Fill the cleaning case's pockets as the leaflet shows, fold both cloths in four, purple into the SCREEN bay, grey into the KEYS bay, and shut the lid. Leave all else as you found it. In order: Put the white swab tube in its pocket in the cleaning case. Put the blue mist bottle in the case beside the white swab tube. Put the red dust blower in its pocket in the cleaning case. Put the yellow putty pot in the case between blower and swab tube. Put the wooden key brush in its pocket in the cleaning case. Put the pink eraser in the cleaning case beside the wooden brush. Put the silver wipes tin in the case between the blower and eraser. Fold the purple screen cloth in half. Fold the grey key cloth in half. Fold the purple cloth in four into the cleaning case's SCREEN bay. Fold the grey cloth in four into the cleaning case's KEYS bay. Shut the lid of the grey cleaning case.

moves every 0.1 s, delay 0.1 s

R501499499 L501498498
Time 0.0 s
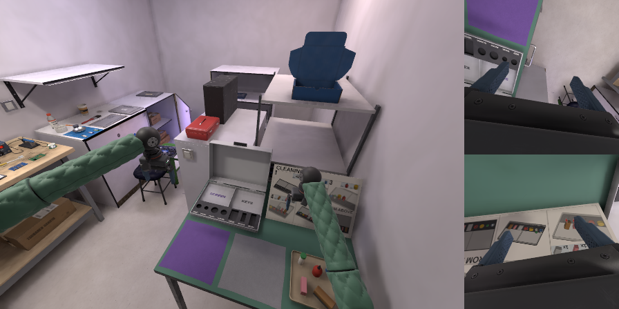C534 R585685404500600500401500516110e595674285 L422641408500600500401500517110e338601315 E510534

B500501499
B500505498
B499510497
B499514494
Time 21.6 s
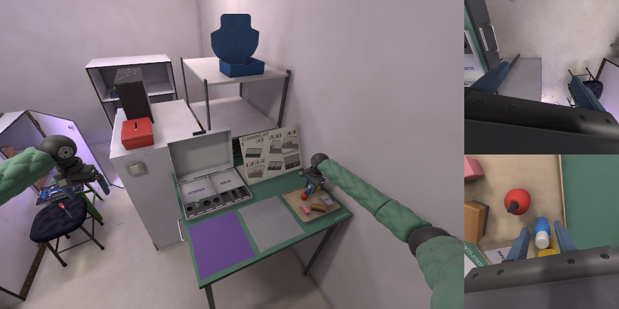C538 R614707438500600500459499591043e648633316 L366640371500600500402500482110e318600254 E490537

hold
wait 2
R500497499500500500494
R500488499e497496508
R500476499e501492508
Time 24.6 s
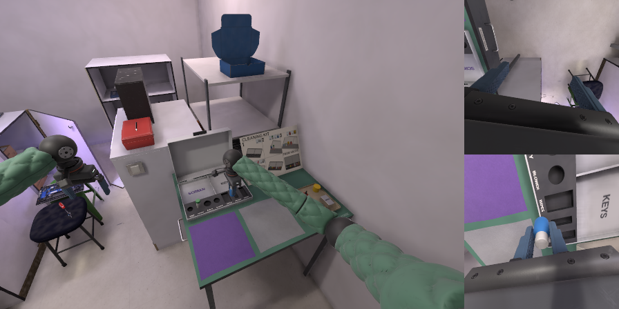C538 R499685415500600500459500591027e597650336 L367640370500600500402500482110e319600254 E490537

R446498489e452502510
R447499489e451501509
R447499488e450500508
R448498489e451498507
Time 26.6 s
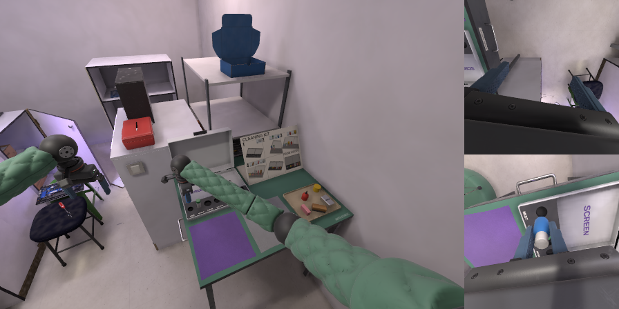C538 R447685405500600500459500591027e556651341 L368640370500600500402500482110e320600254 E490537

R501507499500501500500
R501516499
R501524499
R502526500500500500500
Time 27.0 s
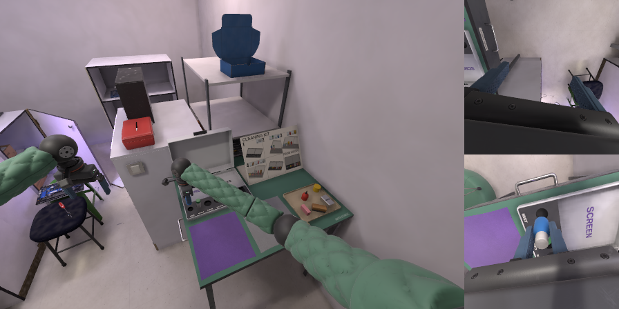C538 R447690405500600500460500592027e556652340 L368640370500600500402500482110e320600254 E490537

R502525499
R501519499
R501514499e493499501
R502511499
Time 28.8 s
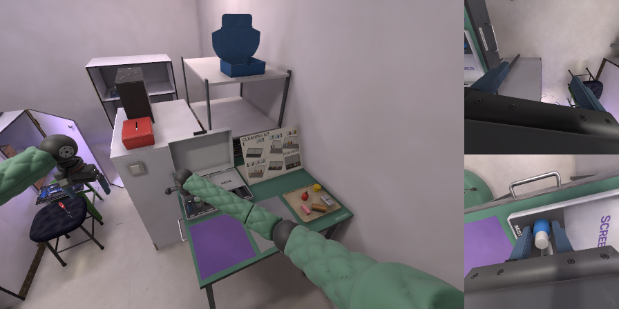C538 R447705405500600500460500592037e555655337 L368640370500600500402500482110e320600254 E490537

R501484499
R506473500500500500516
R515464501e507490510
R528467502e518492509
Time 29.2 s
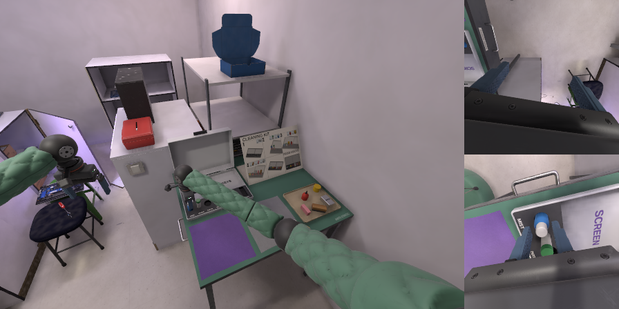C538 R449697405500600500460500592043e556655338 L368640370500600500402500482110e320600254 E490537

R542480504e528496504
R551493506e535500500
R554498507e537499498
R554499506e536499496
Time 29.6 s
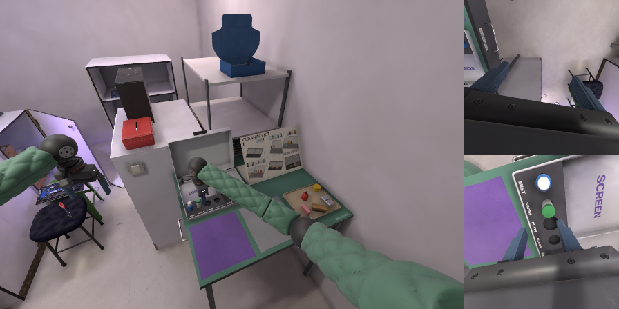C538 R467690408500600500460500592053e570653339 L368640371500600500402500482110e320600254 E490537

R554499506e536498496
R555500506e536497495
R554499507e535495495
R553498506e534494495
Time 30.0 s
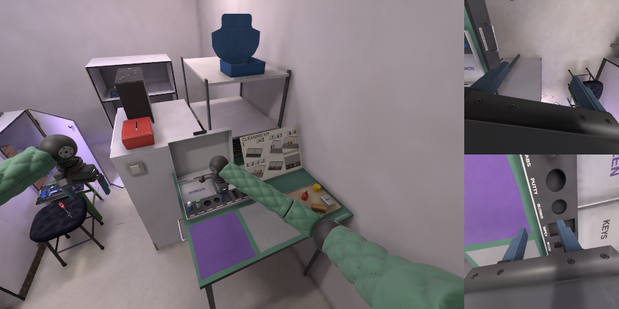C538 R490690411500600500460500592053e589653336 L367640370500600500402500482110e319600254 E490537

R554499506e534494493
R554499507e533493493
R554499507e532491493
R554499506e531491492
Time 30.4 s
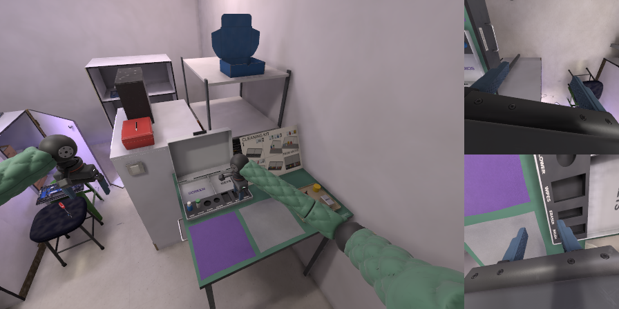C538 R513690414500600500460500592053e606651332 L367640370500600500402500482110e319600254 E490537

R553499506e530490492
R553499506e529490492
R554499506e528489491
R553500506e526489491
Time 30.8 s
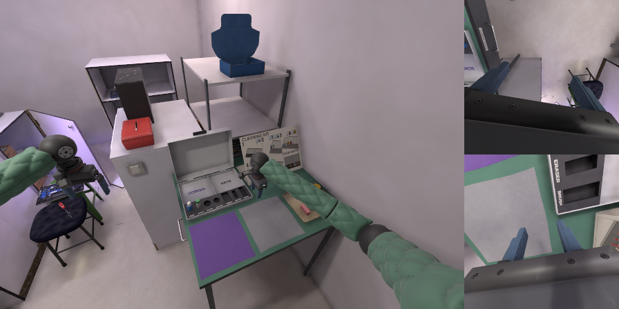C538 R533690417500600500460500592053e622646327 L367640370500600500402500482110e319600254 E490537

R555499507e526488491
R553499506e524488492
R554499506e523487492
R554500506e521488492
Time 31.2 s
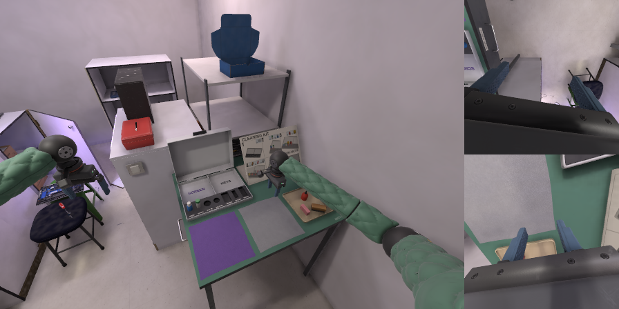C538 R559691421500600500460500592053e636641321 L367640371500600500402500482110e318600254 E490537

R554500507e519488493
R554500507e518488493
R554501506e517488493
R553501506e515488494
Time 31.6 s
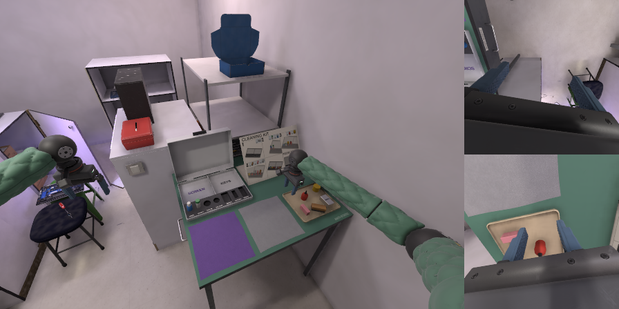C538 R582691424500600500460500592053e647635316 L366640371500600500402500482110e318600254 E490537

R548501505
R543500505
R531501503
R517500501
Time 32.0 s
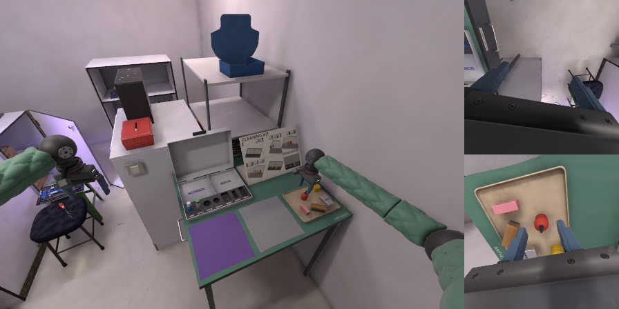C538 R602692427500600500460500592053e654629312 L366640371500600500402500482110e318600254 E490537

hold
hold
hold
R500498499
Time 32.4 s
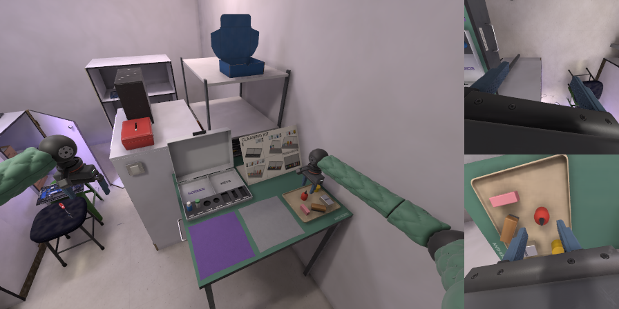C538 R605693428500600500460500592053e655628311 L366640371500600500402500482110e318600254 E490537

R500503499
R500512499
R500521498501500501500
R500527499
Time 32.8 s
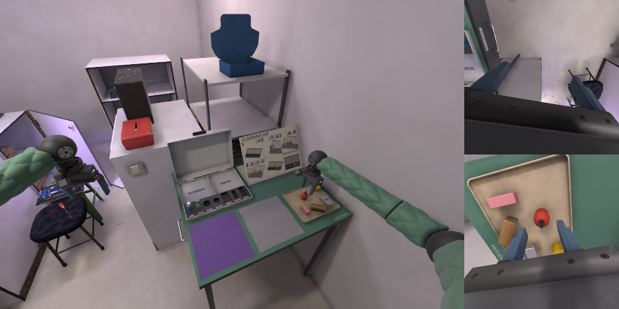C538 R604696428500600500460500592053e655629311 L366640371500600500402500482110e318600254 E490537

R500527499
R500522499
R500514499
hold
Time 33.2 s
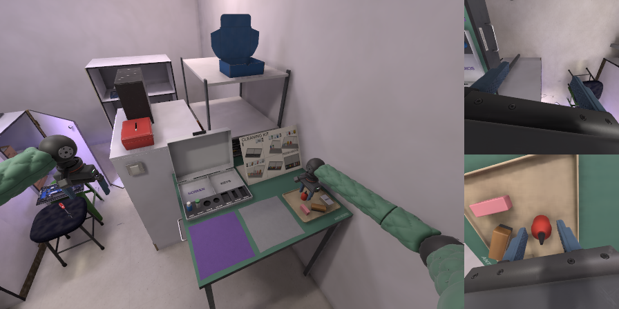C538 R604707428499600500460499592053e652633310 L366640371500600500402500482110e318600254 E490537

hold
R501498499500500500475
hold
hold
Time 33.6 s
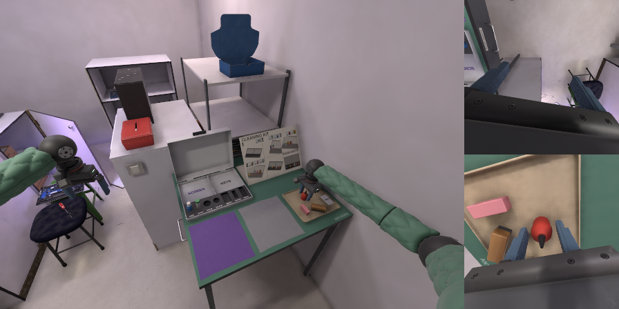C538 R604708428499600500460499592038e651634310 L366640371500600500402500482110e318600254 E490537

hold
R500497499
R500488499
R500476499500500500496e502492507
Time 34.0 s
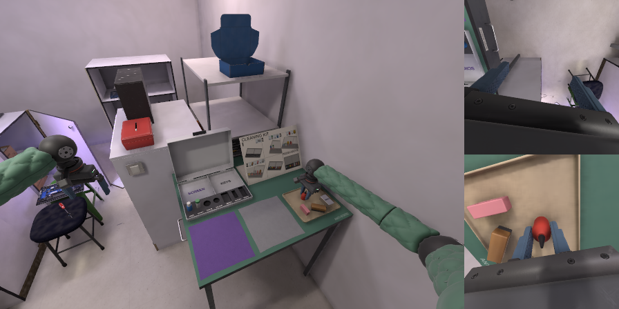C538 R604708428499600500460499592031e651634310 L366640371500600500402500482110e318600254 E490537

R499462498
R494454498
R479457498
R461471496
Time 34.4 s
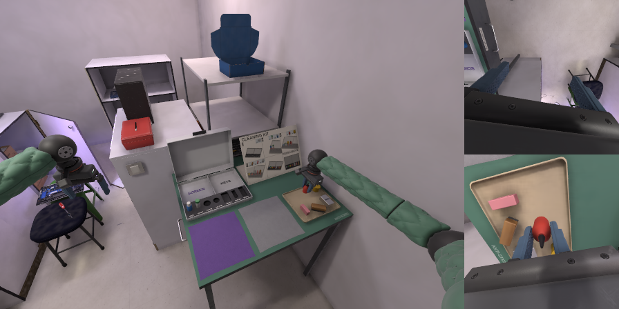C538 R602691427499600501460499592031e655629311 L366640371500600500402500482110e318600254 E490537

R450484496
R445494497
R444499497e469515521
R445499496
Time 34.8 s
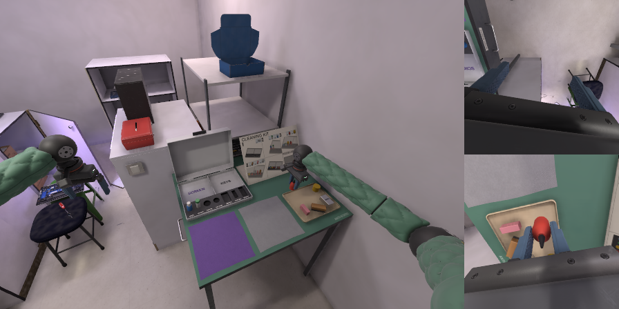C538 R580686426499600500460500592031e648632317 L366640371500600500402500482110e318600254 E490537

R445498496
R445499495
R444499496
R445499496e461512521
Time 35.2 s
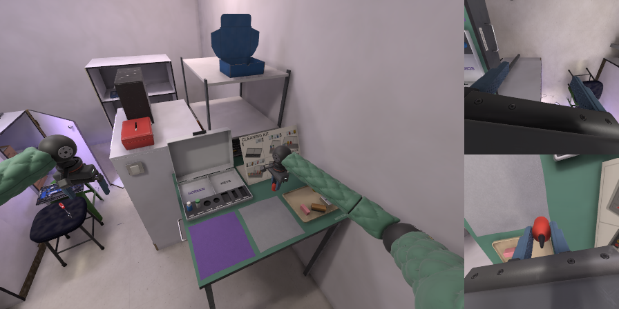C538 R556686424499600500460500592031e636639323 L366640370500600500402500482110e318600254 E490537

R445499496e460511521
R447499497e459510519
R446499496e457510519
R445499496e455509518
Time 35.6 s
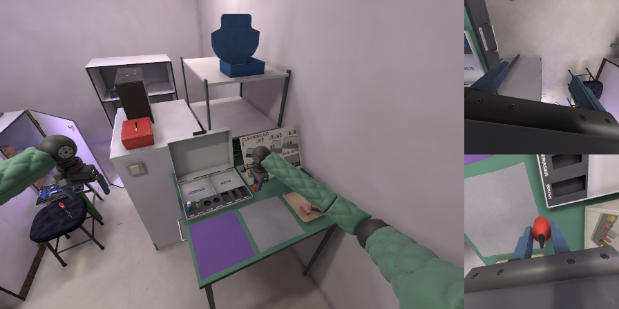C538 R532686423500600500460500592031e621644330 L367640370500600500402500482110e319600254 E490537

R445499496e454508518
R445499496e453506517
R446499496e452505516
R446499496e452503515
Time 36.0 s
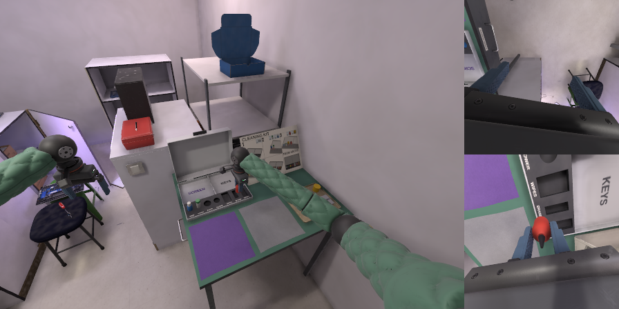C538 R507686422500600500460500592031e604647336 L367640370500600500402500482110e319600254 E490537

R449499496e453502514
R452499496e454501513
R463498497e463499510
R476498498
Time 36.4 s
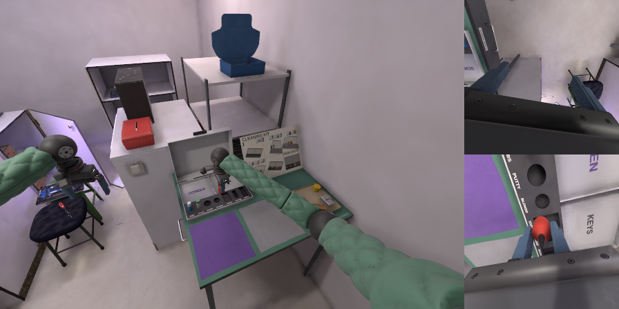C538 R486686420500600500460500592031e586649341 L367640370500600500402500482110e319600254 E490537

R489498499
hold
R501498499
hold
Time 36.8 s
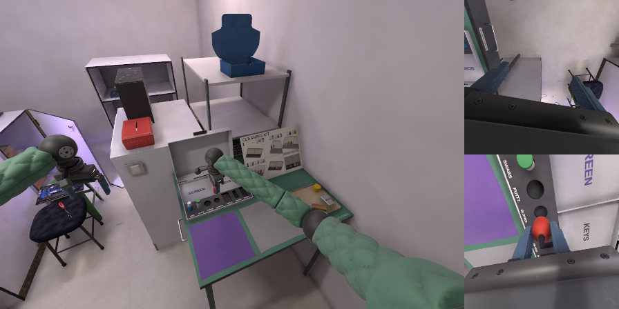C538 R481686420499600500460500592031e581649342 L368640370500600500402500482110e320600254 E490537

R501500499
R501507498
R501515498
R501524498
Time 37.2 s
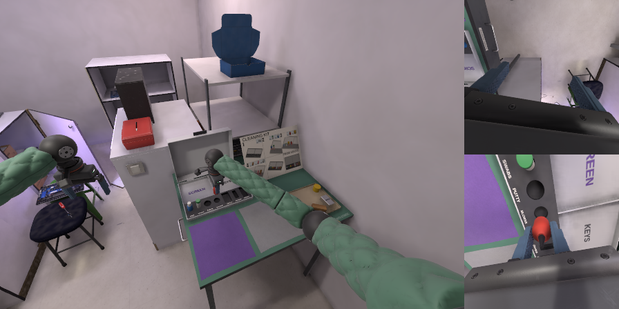C538 R481688420499600500460499592031e581649342 L367640370500600500402500482110e319600254 E490537

R501528498
R501526498
R502519499
R502514499e492500502
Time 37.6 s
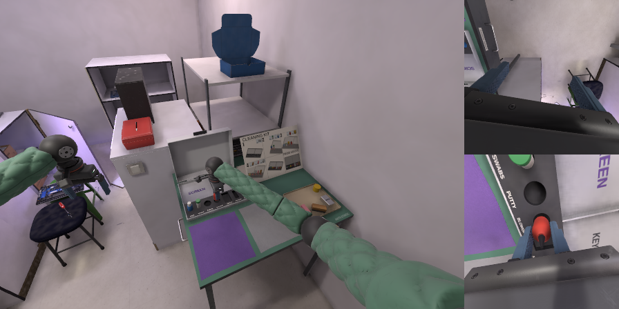C538 R481700420499600500460500592031e580652339 L367640370500600500402500482110e319600254 E490537

R501511499e492499503
R501510499e491499503
R502509499
R502504499
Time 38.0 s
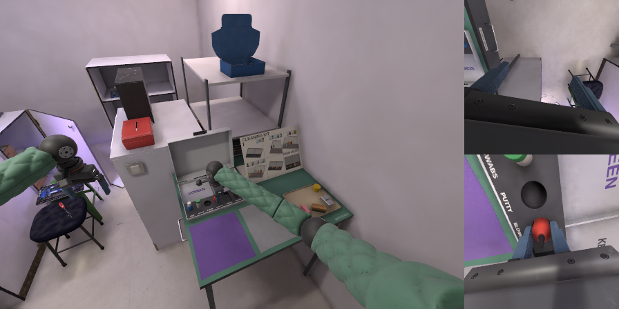C538 R481706420499600500460500592031e579653338 L367640370500600500402500482110e319600254 E490537

R501500499
hold
hold
R501499499500500499514
hold
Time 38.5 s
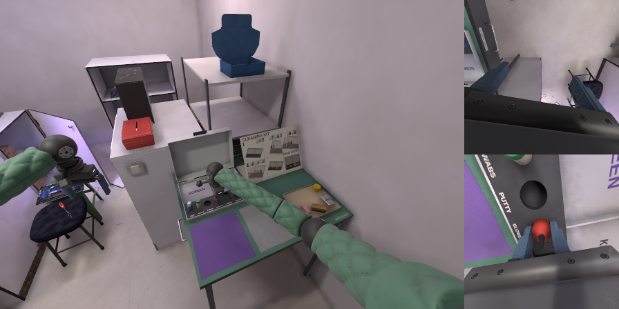C538 R481707420500600500460500592031e579654338 L367640370500600500402500482110e319600254 E490537

R501498499
hold
R501493499
R501484499
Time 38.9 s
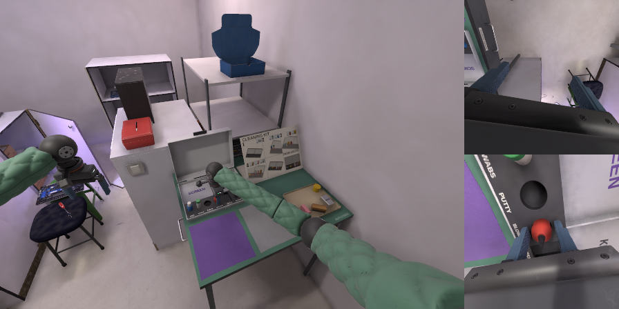C538 R481707420500600500460500592045e579653338 L367640370500600500402500482110e320600254 E490537

R505471500500500501512
R512461501
R525465503
R540478505e524491504
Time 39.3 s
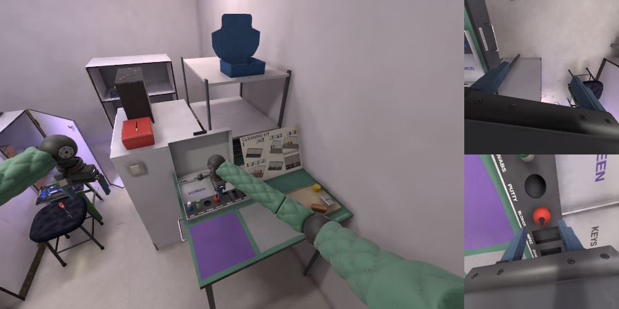C538 R484694420499600500460499592057e582651339 L368640370500600500402500482110e320600254 E490537

R552490507e532491501
R553496508e530493498
R554498508e529493496
R554500507e529493495
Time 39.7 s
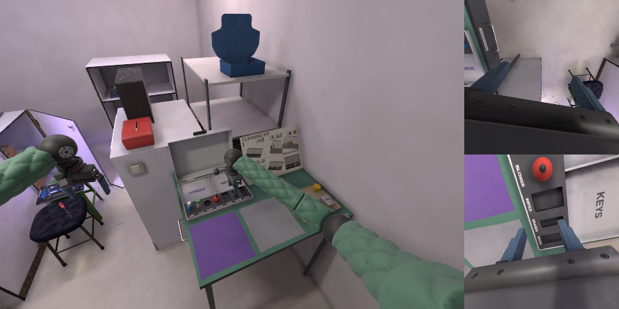C538 R505690424499600500460499592057e597648338 L367640370500600500402500482110e319600254 E490537

R555499507e529492494
R554498507e528491495
R553498507
R556499507500501499500
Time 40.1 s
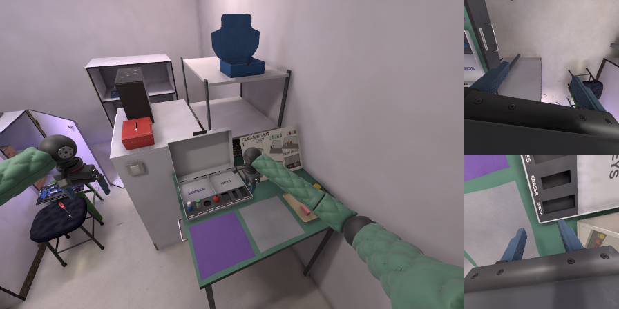C538 R529690427499600500460500592057e613645334 L367640370500600500402500482110e319600254 E490537

R554499507
R554499508500500500500
R554499508e523487495
R553499507e522487496
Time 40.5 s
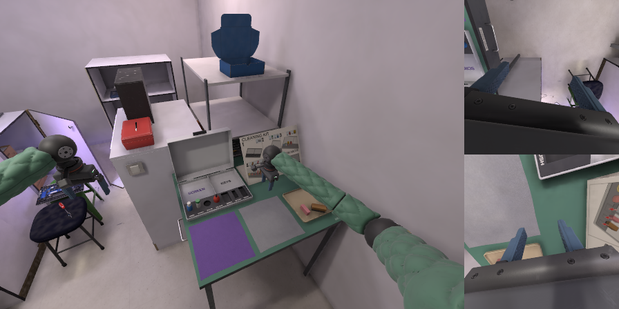C538 R552690431500600500460500592057e626641329 L367640370500600500402500482110e319600254 E490537

R554498507e520488496
R553499507e517489496
R554498507
R555499507
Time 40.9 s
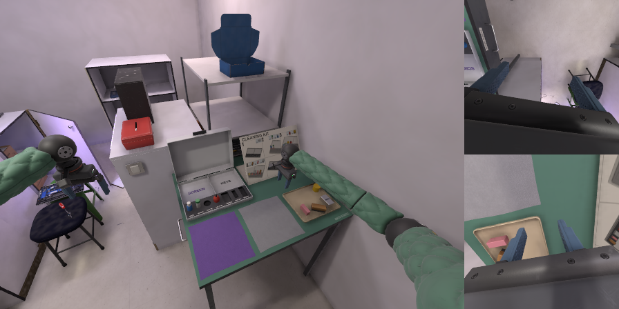C538 R575690435500600500460500592057e638635325 L366640370500600500402500482110e318600254 E490537

R555499508
R553499508
R554500507
R553501506e508489501
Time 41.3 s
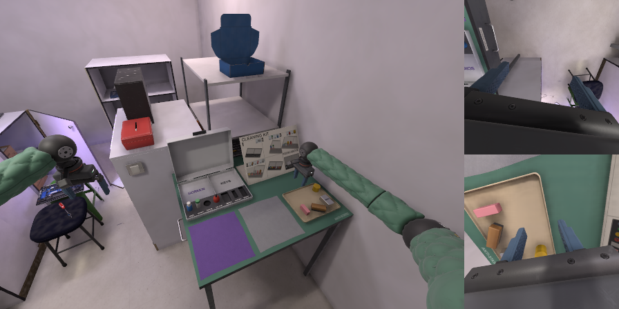C538 R596690439500600500460500592057e646630321 L366640371500600500402500482110e318600254 E490537

R551501507e506489503
R550500507e504491505
R542500505
R529499503
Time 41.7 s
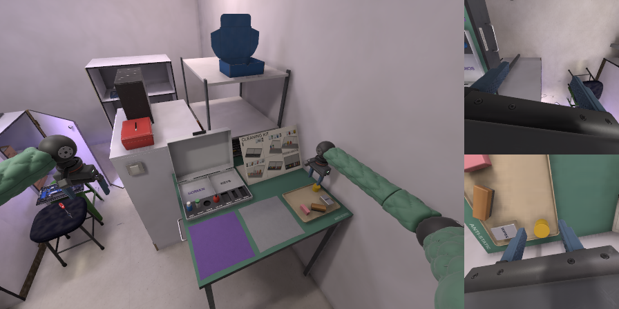C538 R621691443500600500460500592057e652625319 L366640371500600500402500482110e318600254 E490537

R517499502
hold
R500498499
hold
